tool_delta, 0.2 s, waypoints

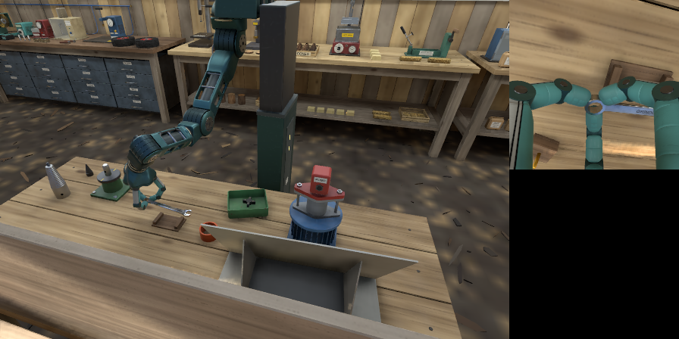R -365 624 723, 0 100 0, 83 0 -56, 13, tips 0 -13 134, 13 7 134, -14 8 135. Base. Camera 692, -1 56 83, 100 1 0

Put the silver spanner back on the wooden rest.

R499498512500500499487t499507497i475492478m529493475 B500500500
